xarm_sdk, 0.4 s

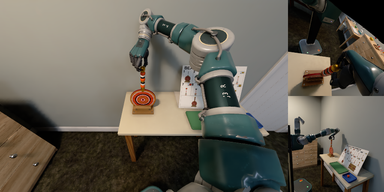R 561 -229 312, -2 -1 -100, -60 80 1, 17, tips 17 24 107, 17 70 108, 6 43 74, -10 40 66, -22 39 59. Base. Head -25 42. Camera 130 -39 555, 67 -31 -67, -42 -91 0
arm.set_servo_cartesian([560.6, -229.5, 312.5, 179.6, -1.5, -143.1])
arm.set_gripper_position(154)
arm.move_thumb(16.6, 24.0, 106.6)
arm.move_index(16.8, 69.6, 108.0)
arm.move_middle(6.4, 43.2, 73.9)
arm.move_ring(-10.0, 40.3, 65.8)
arm.move_little(-21.6, 39.2, 59.3)
base.move(0.0, 0.0, 0.0)
head.move(-25.0, 42.0)

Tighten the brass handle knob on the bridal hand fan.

arm.set_servo_cartesian([560.3, -229.6, 312.9, 179.6, -1.5, -143.6])
arm.set_gripper_position(96)
arm.move_thumb(17.6, 29.0, 106.6)
arm.move_index(17.6, 64.6, 106.9)
arm.move_middle(6.4, 43.2, 74.0)
arm.move_ring(-10.0, 40.3, 65.9)
arm.move_little(-21.5, 39.2, 59.7)
head.move(-24.9, 42.0)
